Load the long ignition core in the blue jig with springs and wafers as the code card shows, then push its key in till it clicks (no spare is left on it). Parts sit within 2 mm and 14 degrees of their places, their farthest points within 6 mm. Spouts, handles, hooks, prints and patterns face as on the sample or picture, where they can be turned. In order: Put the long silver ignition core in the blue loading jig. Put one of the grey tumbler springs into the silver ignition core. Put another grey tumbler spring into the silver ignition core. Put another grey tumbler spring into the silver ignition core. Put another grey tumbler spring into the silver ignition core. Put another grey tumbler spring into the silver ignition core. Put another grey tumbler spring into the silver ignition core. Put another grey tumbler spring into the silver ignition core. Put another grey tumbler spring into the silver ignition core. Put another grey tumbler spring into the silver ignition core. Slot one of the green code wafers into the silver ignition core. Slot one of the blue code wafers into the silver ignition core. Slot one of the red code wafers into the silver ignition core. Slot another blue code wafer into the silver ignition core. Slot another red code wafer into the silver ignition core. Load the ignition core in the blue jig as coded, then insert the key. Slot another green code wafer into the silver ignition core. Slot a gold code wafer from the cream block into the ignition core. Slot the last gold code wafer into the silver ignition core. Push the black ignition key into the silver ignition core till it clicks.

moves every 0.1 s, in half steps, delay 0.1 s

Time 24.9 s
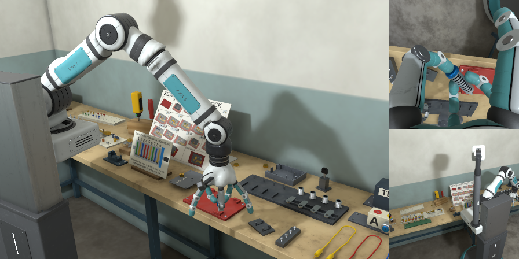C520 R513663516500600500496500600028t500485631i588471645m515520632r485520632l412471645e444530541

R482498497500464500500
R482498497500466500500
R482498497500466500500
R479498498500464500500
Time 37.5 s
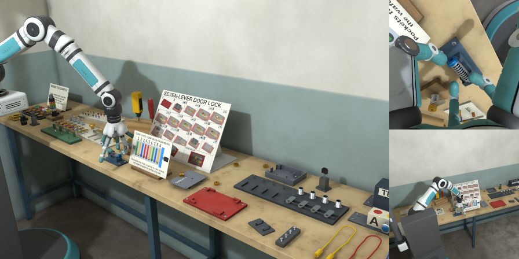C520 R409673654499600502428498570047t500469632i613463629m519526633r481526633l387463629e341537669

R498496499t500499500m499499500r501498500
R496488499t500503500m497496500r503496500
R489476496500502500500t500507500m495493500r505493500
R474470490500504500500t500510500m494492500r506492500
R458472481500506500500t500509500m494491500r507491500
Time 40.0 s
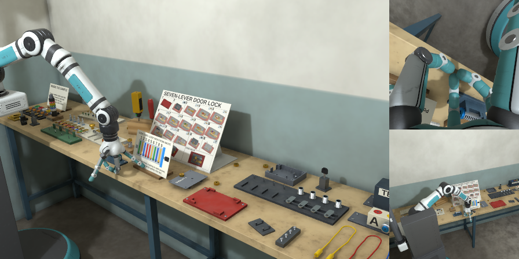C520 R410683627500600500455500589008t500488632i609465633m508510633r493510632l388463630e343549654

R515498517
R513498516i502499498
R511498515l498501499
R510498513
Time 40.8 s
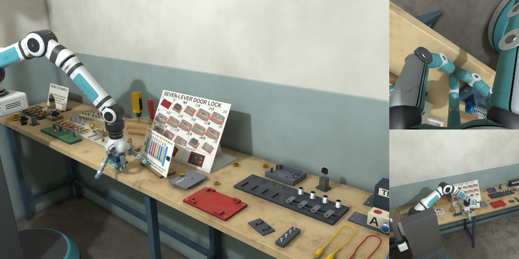C520 R414683631500600500455500589008t500488632i609465633m508510633r493510632l388464630e345551657

R498496499l497498497
R493486495l498498498
R488474493l497499497
R488454497l499500499
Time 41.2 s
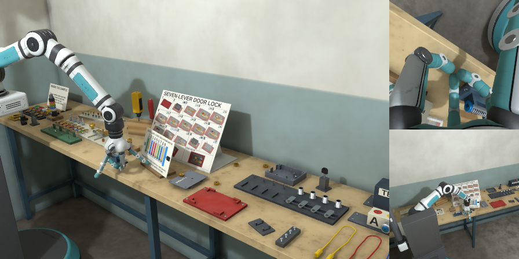C520 R414682631500600500455500589008t500488632i609465633m508510633r493510632l388464630e344550657

R489440506500502500500l499500499
R490442520504514495500
R490454530509528493500
R492468536512534492500
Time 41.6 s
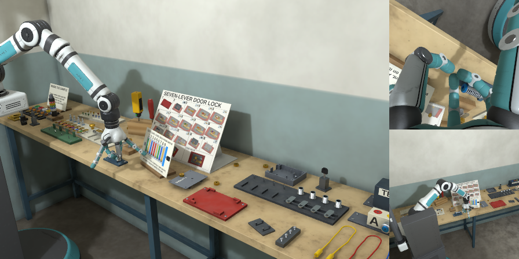C520 R412671633503600502461499592008t500488632i609465633m508510633r493510632l389464631e340540658

R493480538514534493500
R493490540514534493500
R490494541514534493500
R490496541515534495500
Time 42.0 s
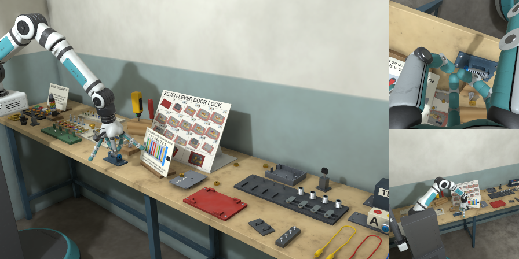C520 R410667642510599510486491599008t500488632i609465633m508510633r493510632l389464631e336534660

R492498542515532495500
R493500545513528494500
R491502544512524496500
R492504536507514499500
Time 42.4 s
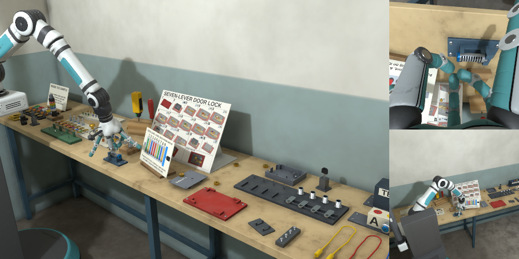C520 R409667651517597517508481598008t500488632i609465633m508510633r493510632l389464631e334530662

R493504523503504499500
R496502511
R499500504
hold
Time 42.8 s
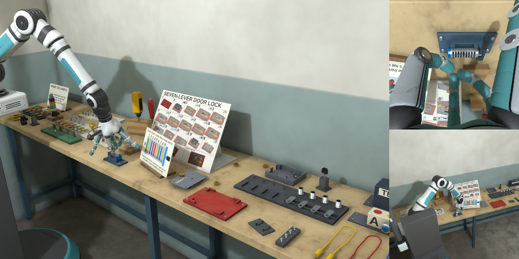C520 R408668655518597518512479597008t500488632i609465633m508510633r493510632l389464631e334529664

hold
R495488507
R493476517
R486474535
R478480554499500502500
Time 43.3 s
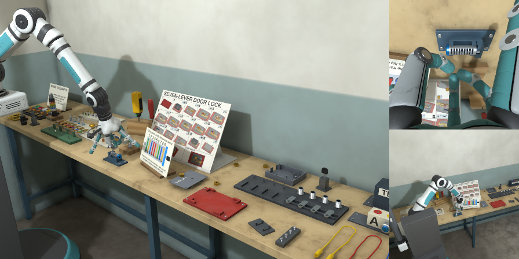C520 R408666657518597519512479597008t500488632i609465633m508510633r493510632l389464631e333528665

R472488575499502504500
R469494589497502503500
R465496598497500503500
R464498600496500505500
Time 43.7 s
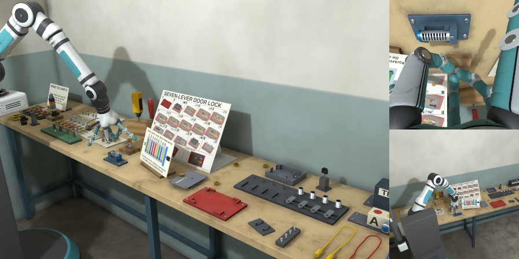C520 R403663669517597517513480597008t500488632i609465633m508510633r493510632l389464631e330522673

R466498601496502505500
R465498603496502505500
R465498603496500505500
R465498603496500505500
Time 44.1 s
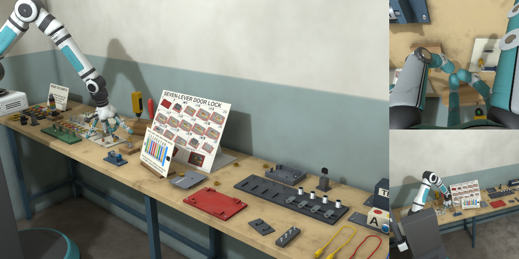C520 R395663694514598513515485598008t500488632i609465633m508510633r493510632l389464631e328518686

R465498603496502505500
R468498601496502505500
R468498601498502506500
R468498601498502506500
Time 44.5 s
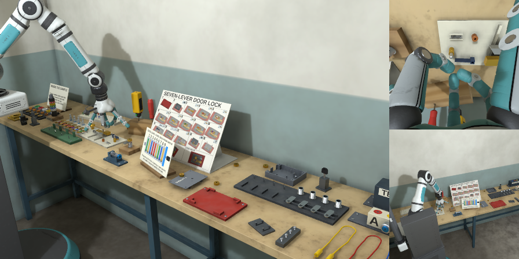C520 R388663716510599509516489598008t500488632i609465633m508510633r493510632l389464631e325517698

R468498601496502505500
R472498603496502505500
R474498604496502505500
R478498603496500505500
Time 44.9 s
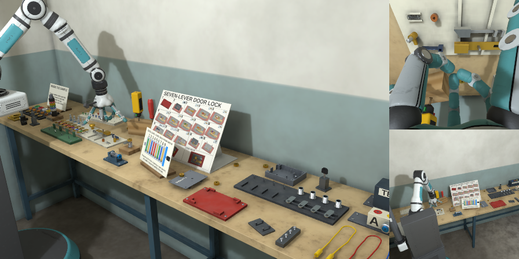C520 R382663739507600506518493598008t500488632i609465633m508510633r493510632l389464631e323518710

R483498603498500506500
R487498603498502506500
R495498599499502504500
R501500595499500504500
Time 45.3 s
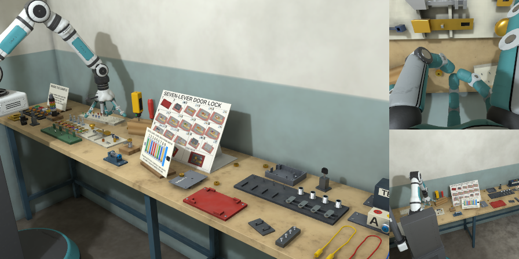C520 R378663761503600502519497598008t500488632i609465633m508510633r493510632l389464631e321523722

R503502583499500504500
R504506571
R504510555499500502500
R503514542
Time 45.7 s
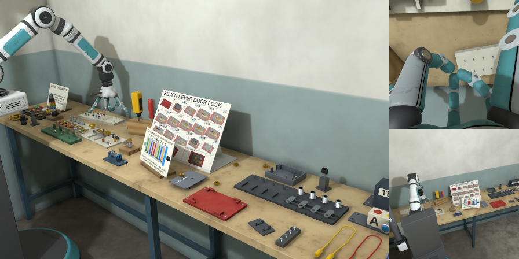C520 R378664780501600500520500598008t500488632i609465633m508510633r493510632l389464631e322531732

R500518526
R499518513
R499510502
hold
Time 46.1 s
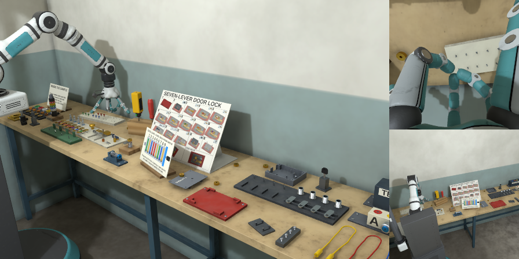C520 R379667787500600500519500598008t500488632i609465633m508510633r493510632l389464631e323536736

hold
hold
R500498500
R504502501
R508510501500502500500
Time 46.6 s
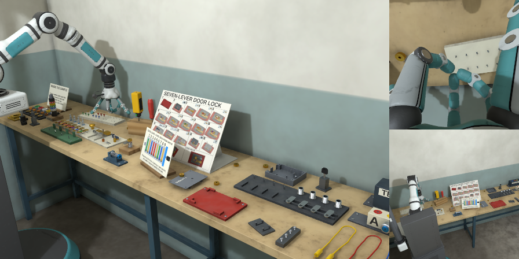C520 R379668787500600500519500598008t500488632i609465633m508510633r493510632l389464631e323537736

R510522502
R506532500500504500500
R504532500
R501526498
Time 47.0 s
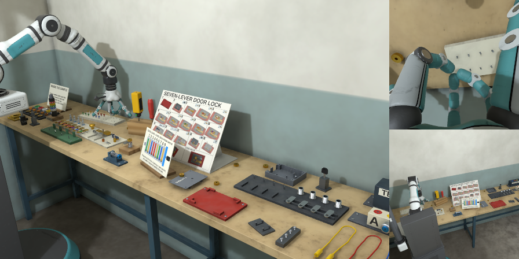C520 R381673788500600500521500598008t500488632i609465633m508510633r493510632l389464631e325541738

R500516500
hold
hold
R499496497
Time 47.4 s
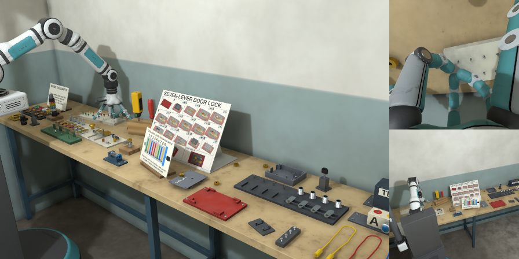C520 R381677788500600500522500598008t500488632i609465633m508510633r493510632l389464631e326544739

hold
R498502499
R495512502
R492520503
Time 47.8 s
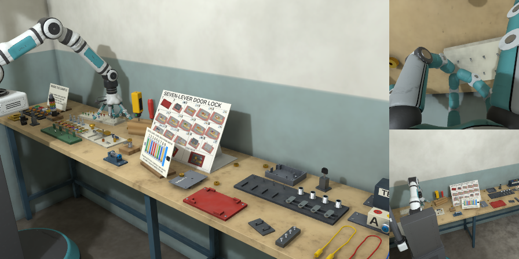C520 R381677788500600500522500598008t500488632i609465633m508510633r493510632l389464631e326544739

R492524503
R493524501
R496520500
R498510499
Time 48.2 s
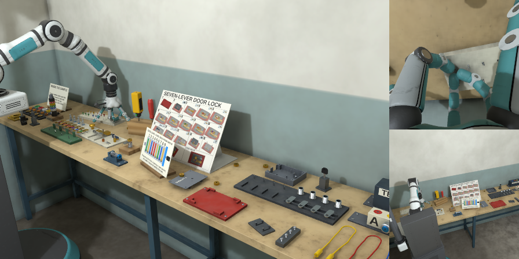C520 R379683789500600500522500598008t500488632i609465633m508510633r493510632l389464631e327547740

R499504497
hold
Rm499501500
hold
Rm499502501r500501501
Rt500503501m498498501r502498501
Rt500504501m497497501r503497501
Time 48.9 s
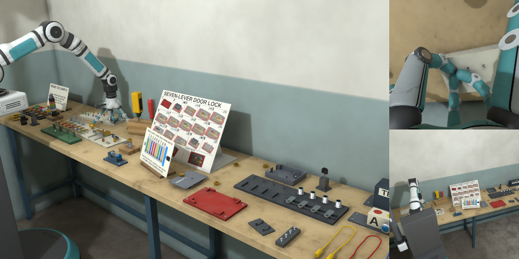C520 R379684789500600500522500598007t500488632i609465633m507509632r493509632l389464631e327548741

Rt500505500m497497500r503496500
Rt500505500m496496501r504496501
Rt500501499m498500499r501500499
Rt500505495i502499498m495497495r504496495l500500499
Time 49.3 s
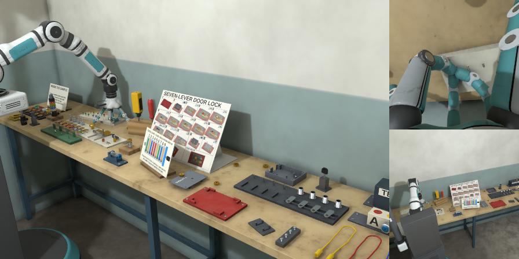C520 R380683789500600500522500598001t500492633i609465633m507505633r494506633l389464631e327548741

Rt500510490i499500500m492493491r507492491l503501502
Rt500513488i496501503m491491489r509490489l505502505
R499498497i495502504r509491490l505502504
R499494497i497501503m490492490r509491490l504501503
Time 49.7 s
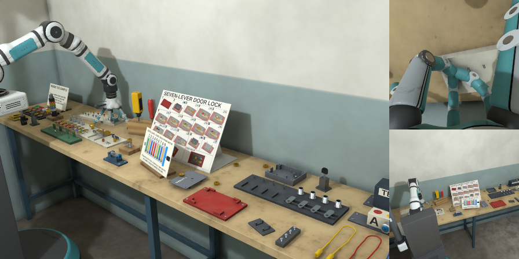C520 R379684789500600500522500598000t500494631i605466636m507504631r494505631l394466636e327548741

R499488497t500511491i498501501m491493492r508492492l504501503
R499484497t500508494i499500501m492495494r507494494l506501504
R500476496t500508493i497501502l504501503
R499464491i496501503m492495493r507493493
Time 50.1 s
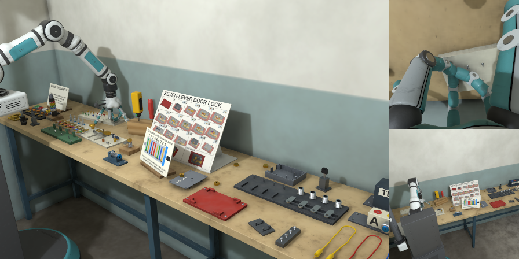C520 R379682789500600500522500598000t500494632i600468640m507504632r494505632l399467639e327546740

R498450478i498501501
R498438462m491495493r507493492l499500500
R497434443501500498500i502499499m491494492
R496442423503498497500t500509492r508492491
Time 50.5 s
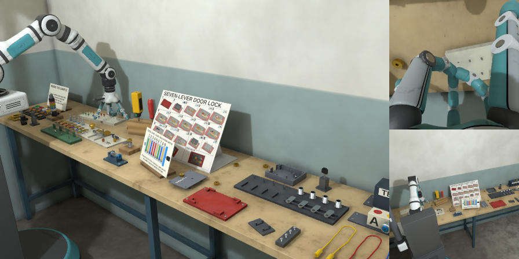C520 R379672785500600500522500598000t500494632i595469643m507504632r494505632l401468641e324538736

R497454406
R495466399503498497500m490494492
R495478395m490494491r508492490
R496486393501498496500t500509491r509491490
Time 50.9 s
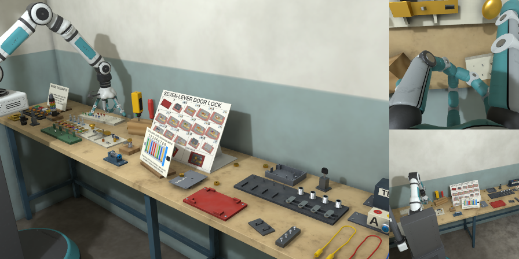C520 R378662766502600503521497598000t500494632i597468642m507504632r494505632l402468641e321524724

R499490394504498495500t500510491
R504492394m489493490r509490489
R508494393503500497500t500511490
R512496395504498495500r510490488
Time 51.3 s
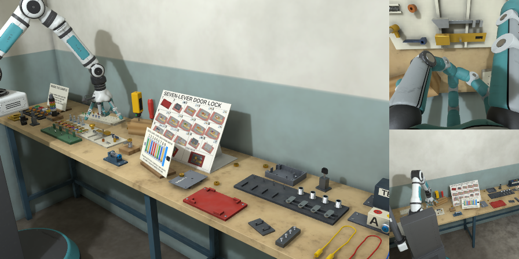C520 R379660743505600506519493598000t500494632i598468641m507504632r494505632l402468641e320517712

R514498394504498495500
R519498393504498495500
R523500395502498494500
R526500396502498494500
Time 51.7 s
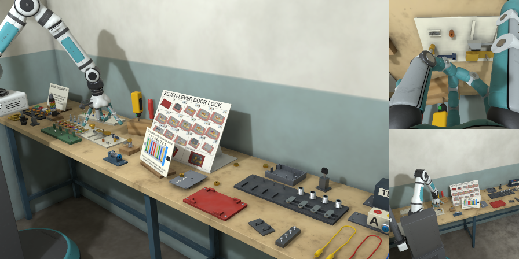C520 R382660720508599510518489598000t500494632i598468641m507504632r494505632l402468641e321514699

R527502399504498495500
R532502399504498495500
R532504399502498494500
R532504399502498494500
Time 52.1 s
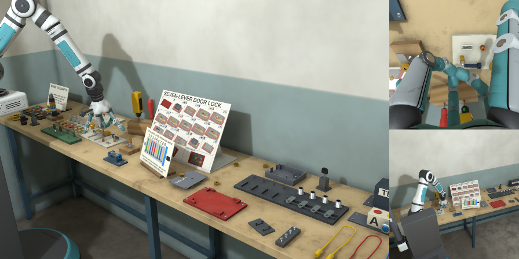C520 R389660698512598513516485598000t500494632i598468641m507504632r494505632l402468641e323515688

R531504400504498495500
R534504399504498495500m488493490r511490487
R535506402502500494500
R537506403502500494500
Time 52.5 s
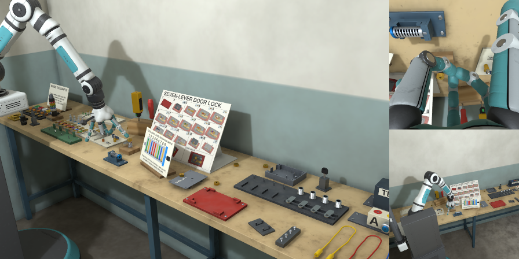C520 R396661676515598517513481597000t500494632i598468641m507504632r494505632l402468641e327518676

R536512411
R532522420501498498500
R523534442501498498500
R513544468501500498500
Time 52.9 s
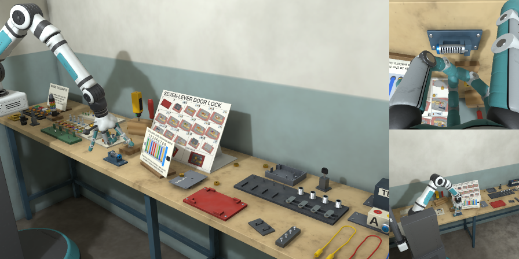C520 R404665657517597518512479597000t500494632i598468641m507504632r494505632l402468641e332526665

R506542490
R504532501t500510491r511489486
R502520505
hold
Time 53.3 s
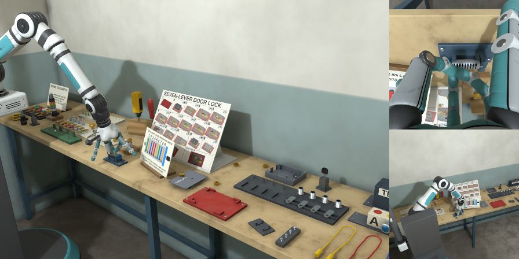C520 R407673653517597519512479597000t500494632i598468641m507504632r494505632l402468641e336533662

hold
hold
R497502501
R499506502
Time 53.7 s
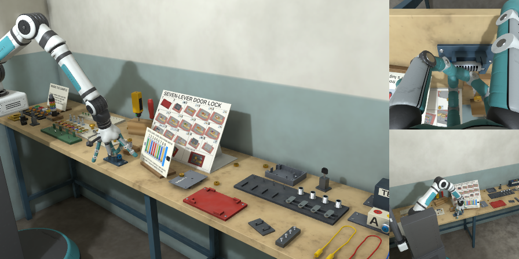C520 R407675653518597519512479597000t500494632i598468641m507504632r494505632l402468641e337533662

R499506502m487494489r511489485
R499504502
R499504502
R499504502
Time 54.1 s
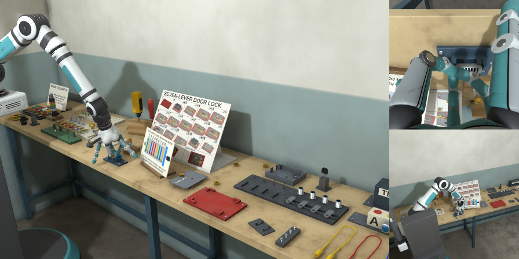C520 R407676653518597519512479597000t500494632i598468641m507504632r494505632l402468641e337534662

hold
hold
R500500500
Rt500510491m490492490r511489486
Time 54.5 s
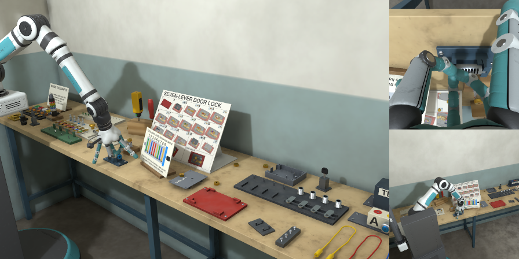C520 R407677653518597519512479597000t500494632i598468641m504506632r495505631l402468641e338535662

R500498500
Rt500508494i501500499m493494493r509492490l499500499
Rt500503498i501500500m497498498r503497497l499500500
R498498499t500499500m500501500r499500500
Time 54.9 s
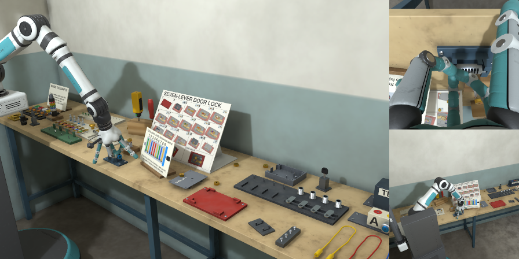C520 R407676653518597519512479597000t500494632i597468642m504506632r495505631l403468642e338535662

Rr499501500
Rt500498500m501501500
Rt500496500i503499498m501502500r499503500l497499498
Rt500496500i505498497m501503500r499503500l495498497
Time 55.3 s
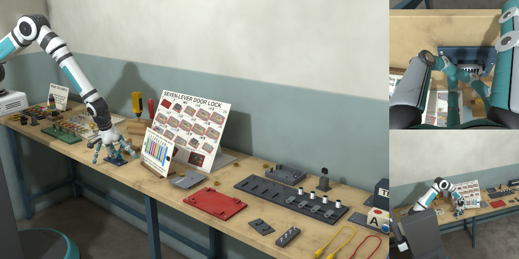C520 R407676653518597519512479597001t500492632i598468641m506507632r493506632l401468641e338535661

Rt500497500i509497493r500503501l491497493
R499496502
R497486501t500499500m500501500l496499497
R496476500l496499497
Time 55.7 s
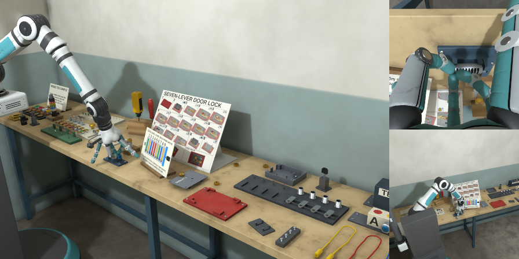C520 R408676653518597519512479597007t500489632i604466637m507509632r492508632l396466637e338535662

R498468506l496499497
R502468512i509497492l496498496
R503472514l496498496
R502480512l496498496
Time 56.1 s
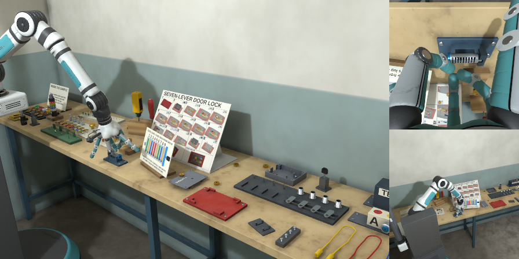C520 R408670655518597519512479597008t500488632i607465634m507510632r492509632l391465633e335531663

hold
R499496502501500498500i503499497
Rl499500499
hold
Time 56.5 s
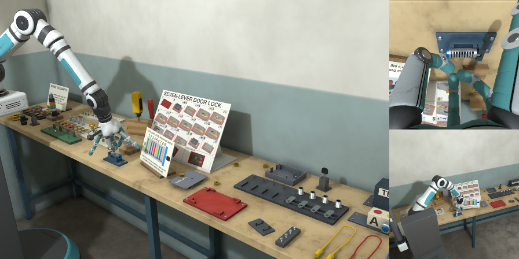C520 R408668656518596519512479597008t500488632i611464631m507510632r492509632l388463630e334529664

R497496501
R496488509
R493480519
R490480535499502502500
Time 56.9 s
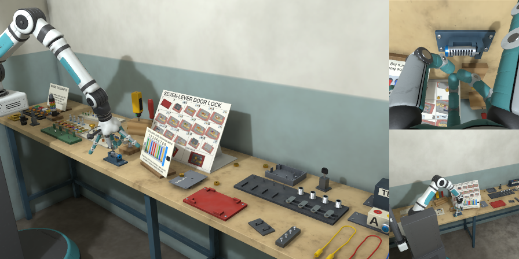C520 R408667656518596519512479597008t500488632i611464631m507510632r492509632l387463629e334529664

R487482553
R481488574499502504500
R478490588497504503500
R477494596497506503500
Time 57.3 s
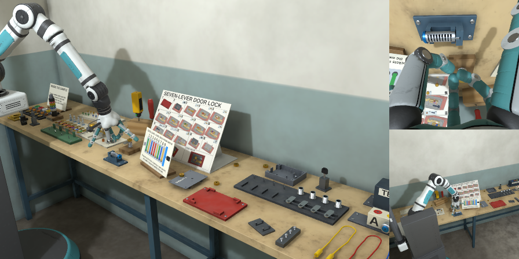C520 R405664670517597517514480597008t500488632i611464631m507510632r492509632l387463629e332524671

R475494600499506504500
R474498602498506506500
R474498602498506506500
R474498602498506506500
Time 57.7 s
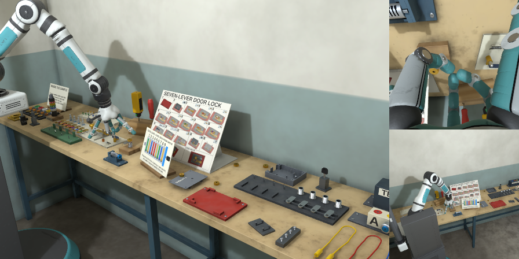C520 R400663691514598514519483597008t500488632i611464631m507510632r492509632l387463629e330520682

R474498602496506505500
R474498602496508505500
R474498602498508506500
R475496600498508506500
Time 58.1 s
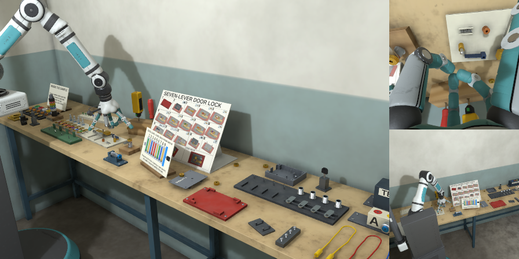C520 R394663714511599510525487596008t500488632i611464631m507510632r492509632l387463629e328519695

R475496600498508506500
R475498600498508506500
R475500600495506507500
R475498600496506505500
